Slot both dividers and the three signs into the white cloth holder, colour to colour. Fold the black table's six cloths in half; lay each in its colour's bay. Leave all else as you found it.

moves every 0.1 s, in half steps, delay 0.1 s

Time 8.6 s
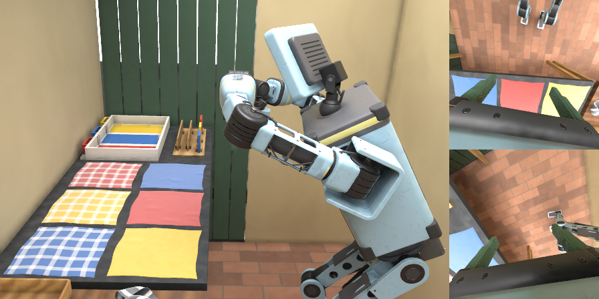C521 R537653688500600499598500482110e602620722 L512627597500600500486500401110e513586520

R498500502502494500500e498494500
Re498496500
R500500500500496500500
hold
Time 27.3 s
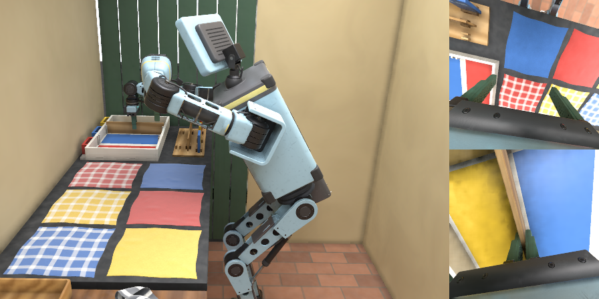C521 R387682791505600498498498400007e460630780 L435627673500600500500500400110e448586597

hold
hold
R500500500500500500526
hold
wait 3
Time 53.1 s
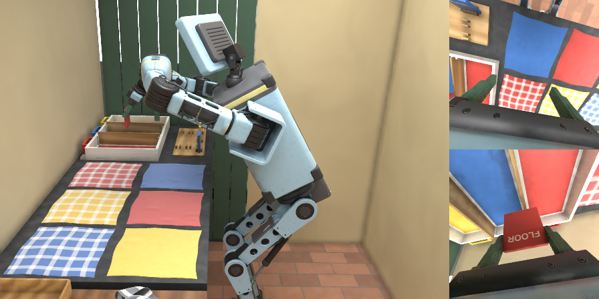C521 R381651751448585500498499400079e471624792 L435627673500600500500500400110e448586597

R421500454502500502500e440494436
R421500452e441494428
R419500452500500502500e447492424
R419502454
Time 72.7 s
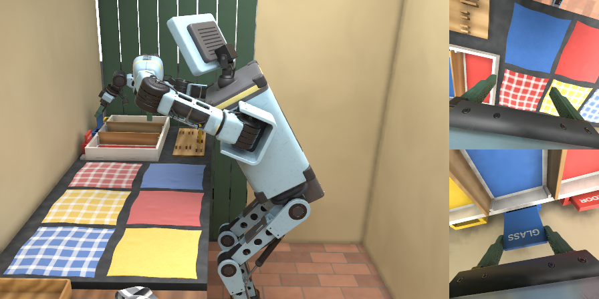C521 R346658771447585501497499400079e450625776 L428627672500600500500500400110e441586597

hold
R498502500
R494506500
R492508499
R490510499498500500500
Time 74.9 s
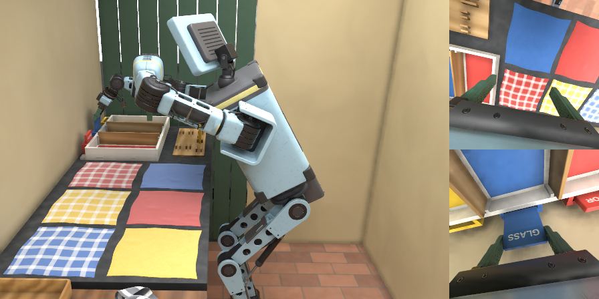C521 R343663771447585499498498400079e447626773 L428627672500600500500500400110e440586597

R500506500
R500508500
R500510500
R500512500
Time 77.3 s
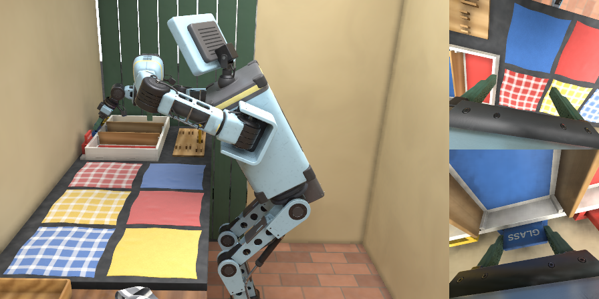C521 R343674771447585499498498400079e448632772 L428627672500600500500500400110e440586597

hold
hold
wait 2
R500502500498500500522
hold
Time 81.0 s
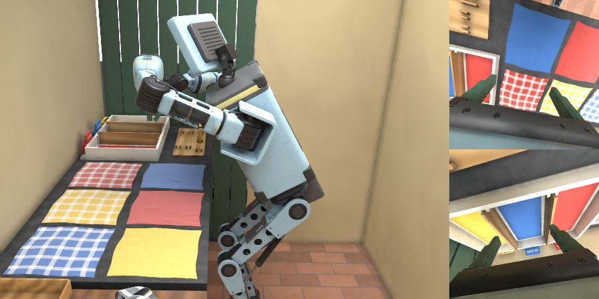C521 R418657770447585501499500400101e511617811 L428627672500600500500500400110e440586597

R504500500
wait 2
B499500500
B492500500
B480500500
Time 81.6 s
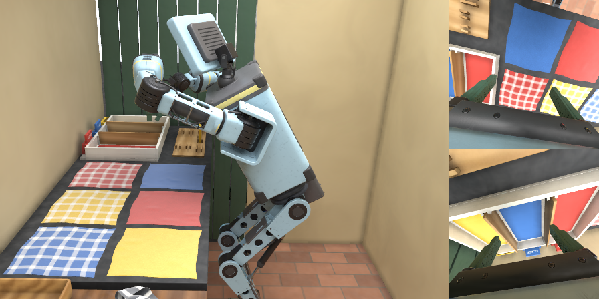C521 R419658770447585500499500400101e513616811 L428627672500600500500500400110e441586597

B466499500
B454499500
B445499500
B441499501
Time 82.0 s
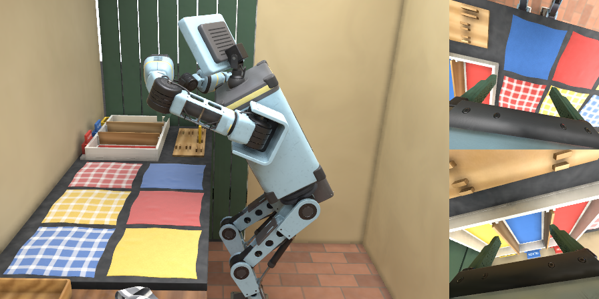C521 R432658770447585500499500400101e526616811 L441627673500600500500500400110e454586597

B441499501
B444499500
B452499500
B463500500
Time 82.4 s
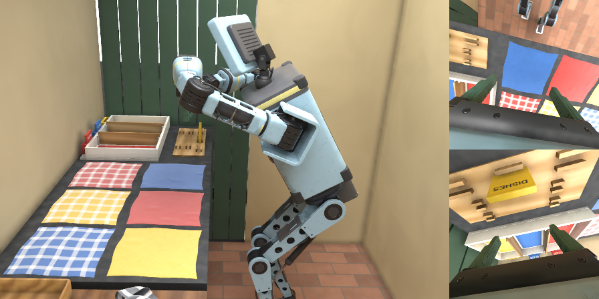C521 R458657771447585500499500400101e551616812 L467627673500600500500500400110e480586598

B476500500
B490500500
hold
hold
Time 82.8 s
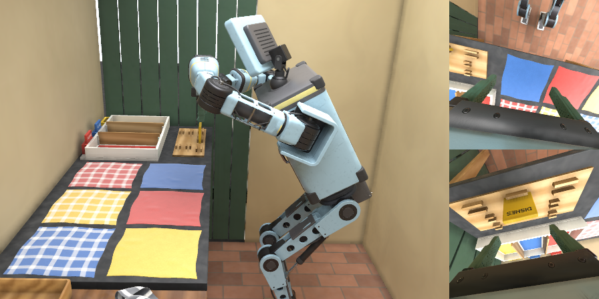C521 R471657771447585500499500400101e563616812 L480627673499600500500500400110e491586598

hold
hold
hold
hold
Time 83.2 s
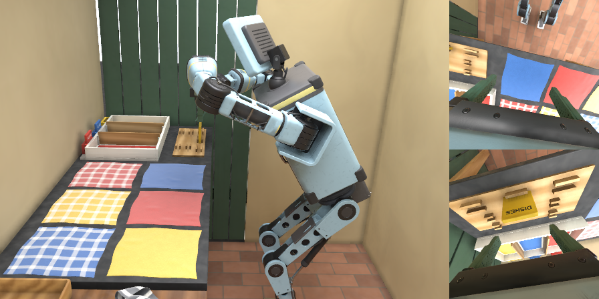C521 R469657771447585500499500400101e563616812 L478627673500600500500500400110e491586598

hold
R502506500
R504512502
R506520504
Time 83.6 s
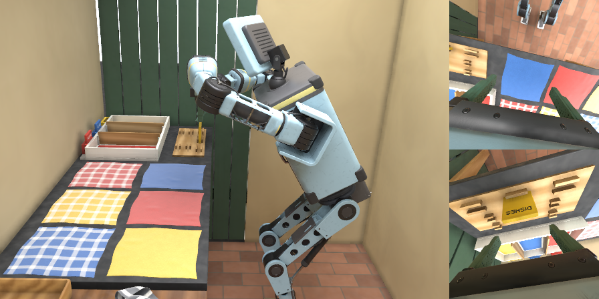C521 R470658771447585500499500400101e563616812 L478627673500600500500500400110e491586598

R506526502
R506530502
R504530502
R504530500
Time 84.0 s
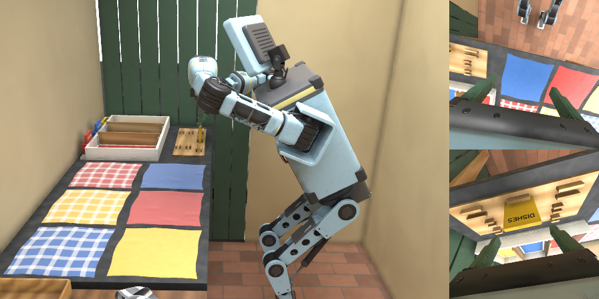C521 R471663771447585501499500400101e565615812 L478627673500600500500500400110e491586598

R502528500
R500528500
R500524500
R500516500
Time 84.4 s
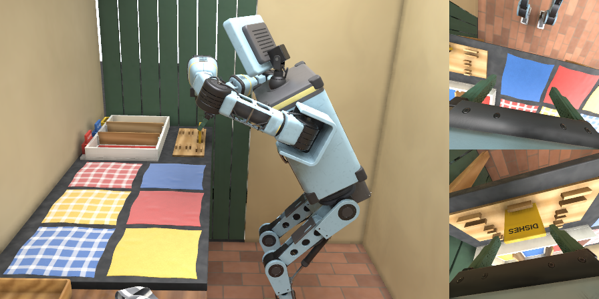C521 R471670772447585501499500400101e565615812 L478627673500600500500500400110e491586598

R500512500
R500506500
hold
hold
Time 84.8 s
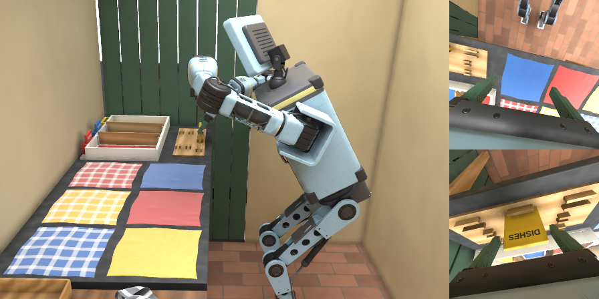C521 R471672772447585501499500400101e564616812 L478627673500600500500500400110e491586598

R500500500500500502460
R500500500500500502460
R500500500500500500460
hold
hold
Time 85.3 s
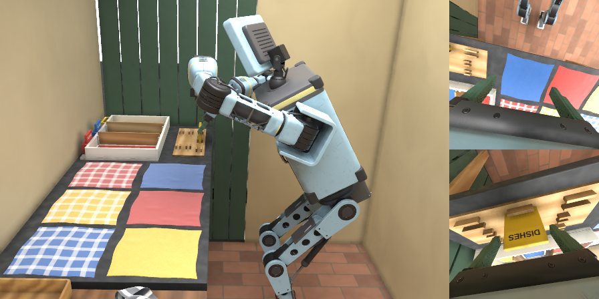C521 R471672772446584501499500400101e565616812 L478627673500600500500500400110e491586598

hold
R500500500500500500460
R500500500500500500490
R500500500500500500490
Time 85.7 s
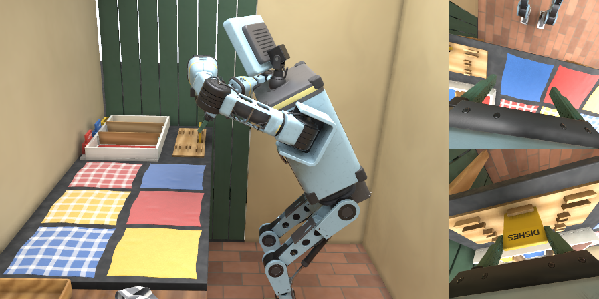C521 R471672772447584501499500400079e564616812 L478627673500600500500500400110e491586598

R500500500500500500490
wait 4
R500490500
R500480500
R500466502
R500458502
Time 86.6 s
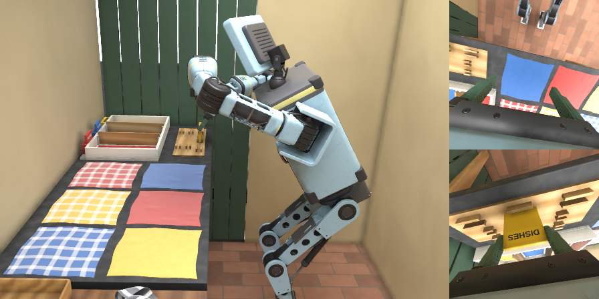C521 R471669772447585501499500400079e565615812 L478627673500600500500500400110e491586598

R500452502
R498452502
R496454504
R489456507
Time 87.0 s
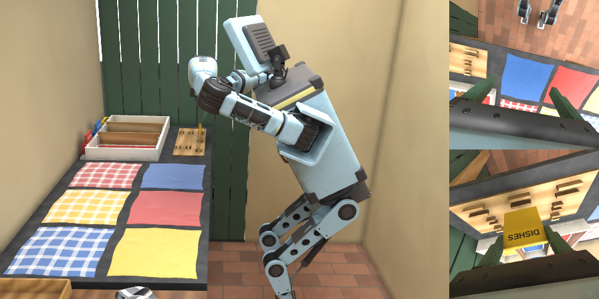C521 R471659772447584501499500400079e566614812 L478627673500600500500500400110e491586598

R475458516
R458466527
R439484538
R429500547500502500500
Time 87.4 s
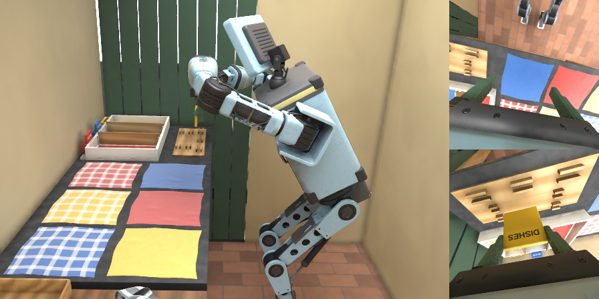C521 R464651776447585500499499400079e562616812 L478627673500600500500500400110e491586598

R424508551
R422510551
R422512549e441524486
R422510549e443518484
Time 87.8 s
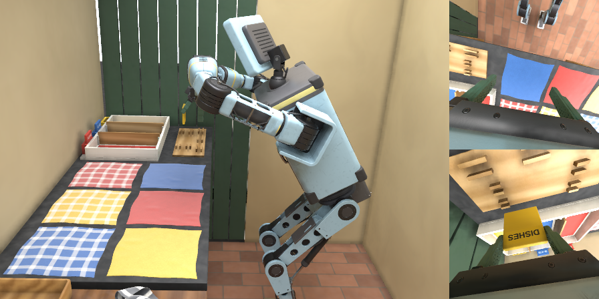C521 R448653788447585500499499400079e550622810 L478627673500600500500500400110e491586598

R422508551
R422510553
R422510553
R424508551
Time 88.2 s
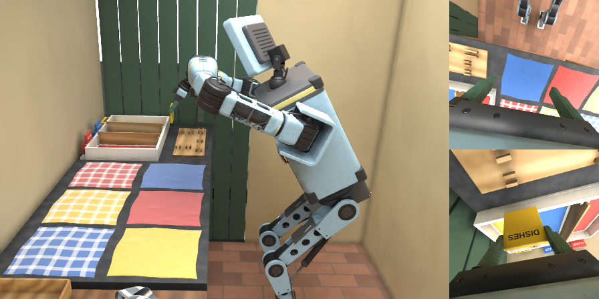C521 R432656799447585499499498400079e536627805 L478627673500600500500500400110e491586598

R431506545
R439504540
R456502531
R471502520
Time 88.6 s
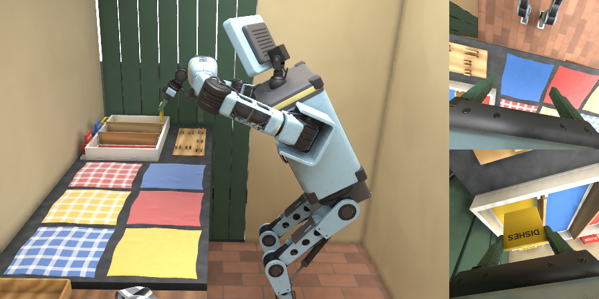C521 R418658808448585498499497400079e522628798 L478627673500600500500500400110e491586598

R485500511
hold
R500500502502500500500
R502500500
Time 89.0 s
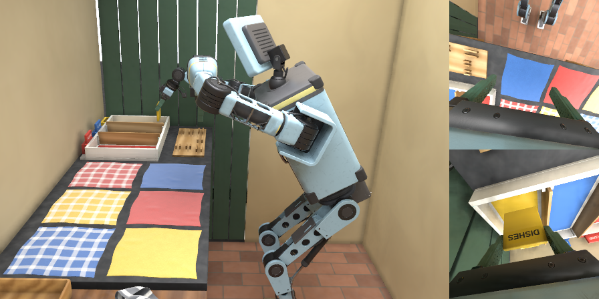C521 R415658810447585499498498400079e517628794 L478627673500600500500500400110e491586598

hold
hold
B501500500
B507500500
B517499500
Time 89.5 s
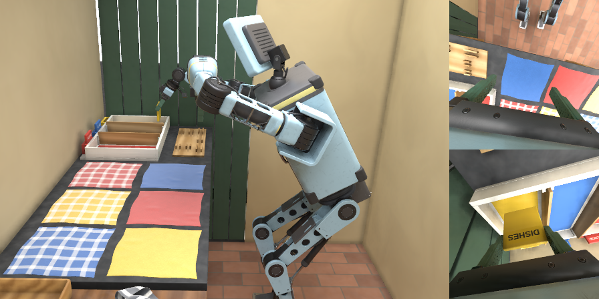C521 R415658810447585500498499400079e517628795 L478627673500600500500500400110e491586598

B529499500
B540498500
B550498500
B557498501
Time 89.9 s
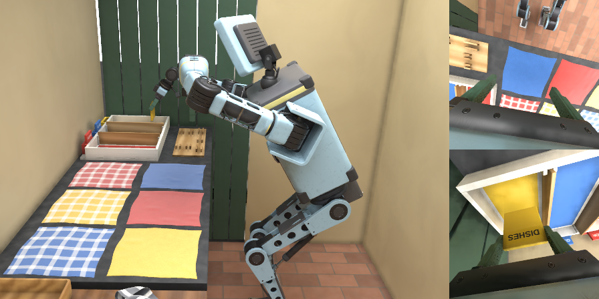C521 R404658810447585500498499400079e506628795 L467627674499600500500500400110e479586598

B561497501
B563497500
B564497500
B561497500
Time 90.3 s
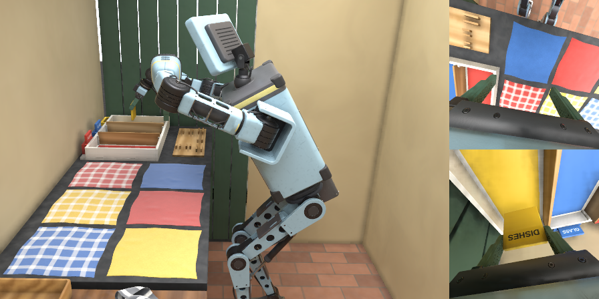C521 R377658811447585500499499400079e479628796 L440627675500600500500500400110e453586599

B557498501
B550498501
B541498500
B530499500
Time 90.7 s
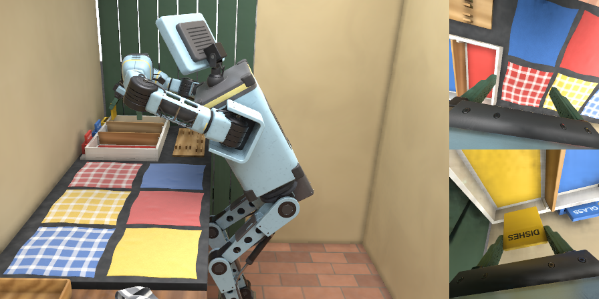C521 R351659812447585499499499400079e454628797 L415628675500600500500500400110e428586600

B519499500
B508500500
R504496500
hold
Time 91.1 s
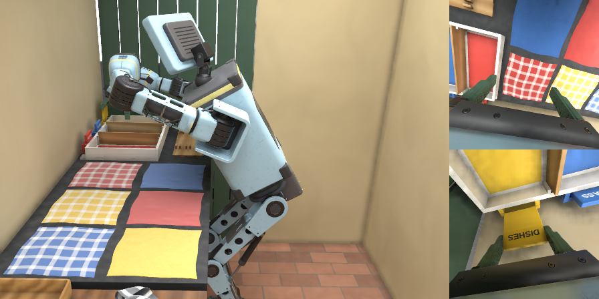C521 R342659812448585499499499400079e444628797 L405628676500600500500500400110e419586600

hold
hold
hold
hold
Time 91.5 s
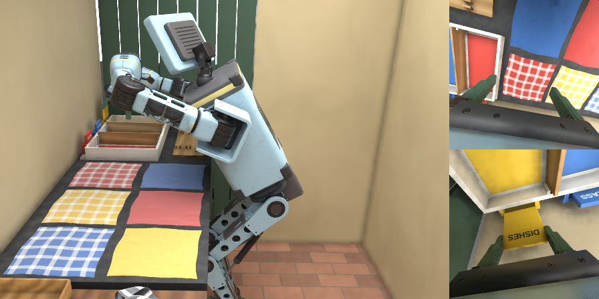C521 R343658812447585499499499400079e445628797 L406627676500600500500500400110e419586600

hold
R500504502
R500508502
R502510502
R502508504
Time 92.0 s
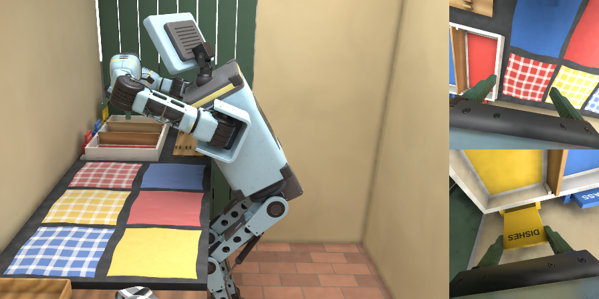C521 R343659812447585499499499400079e445628797 L406627676500600500500500400110e419586600

R500506504498500502500
R500506502
hold
hold
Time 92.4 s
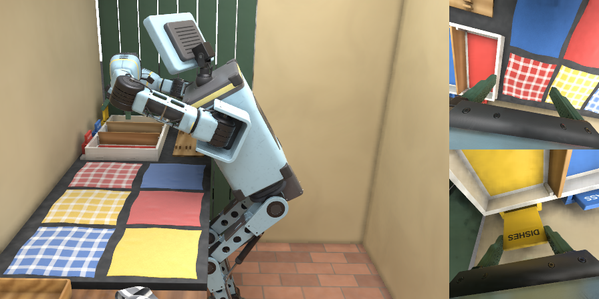C521 R343661813447585499499498400079e445629797 L406627676500600500500500400110e419586600

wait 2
R500502498500498500500
R500504498
R500504500
R500504500
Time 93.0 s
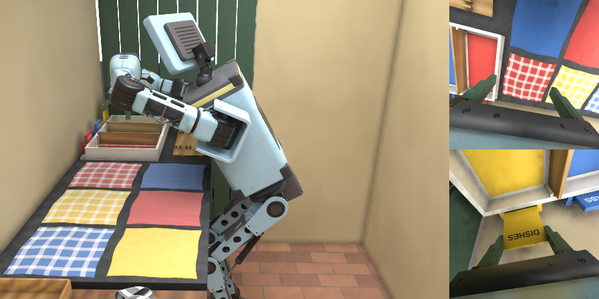C521 R343661813447585498500498400079e445629797 L406627676500600500500500400110e419586600

R500506500
R500506500
R500508500
R500510500
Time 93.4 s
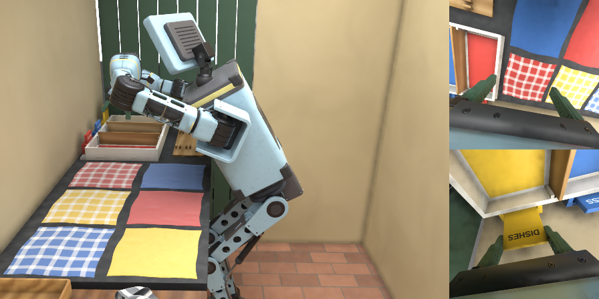C521 R343663813447585498500498400079e446630797 L406627676500600500500500400110e419586600

R500510500
R500510500
R500512498
R500512498
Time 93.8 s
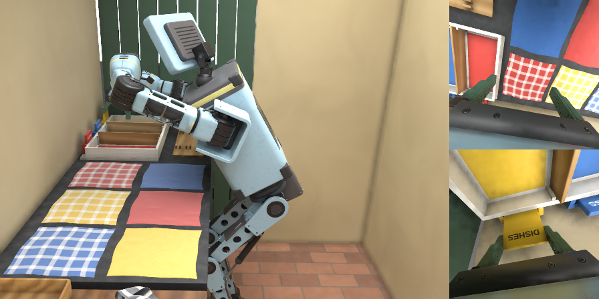C521 R343665813447585498499498400079e446631797 L406627676500600500500500400110e419586600

R500510500
R500510500
R500510500
R500510500
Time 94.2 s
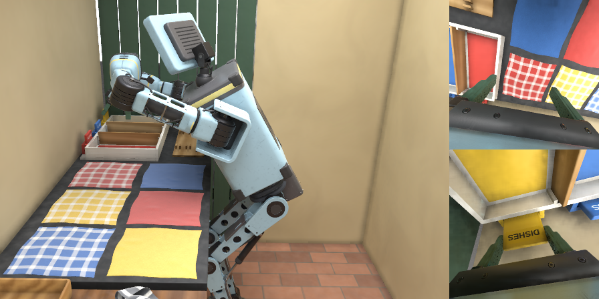C521 R343667813447585499499498400079e446632797 L406627676500600500500500400110e419586600

R500512500
R500512500
R500510500
R500510500
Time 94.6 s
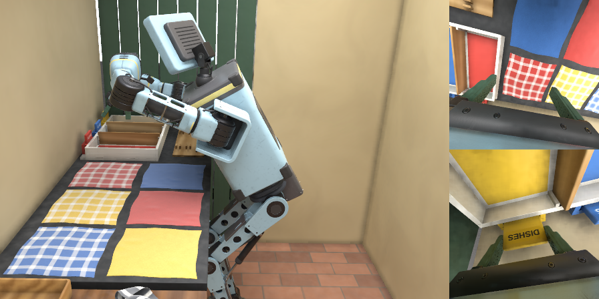C521 R343670813447585499499498400079e446633797 L406627676500600500500500400110e419586600

R500510498
R500512500
R500512500
R502510500
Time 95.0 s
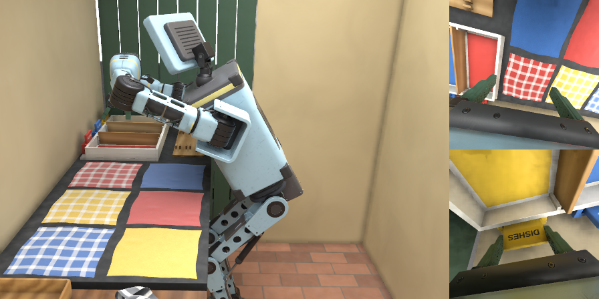C521 R343672813447585499499498400079e446634797 L406627676500600500500500400110e419586600

R502510500
R500508500
hold
R500502500500500500500
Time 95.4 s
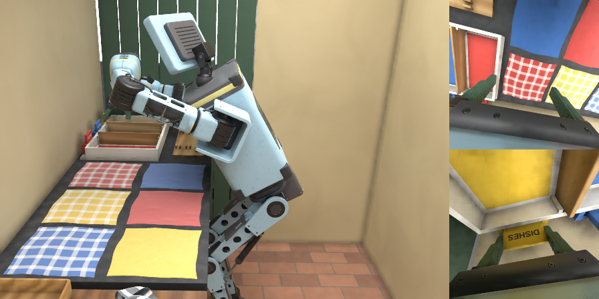C521 R343673812446584499499498400079e447634797 L406627675500600500500500400110e419586600

hold
hold
hold
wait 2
R500502500500500498522
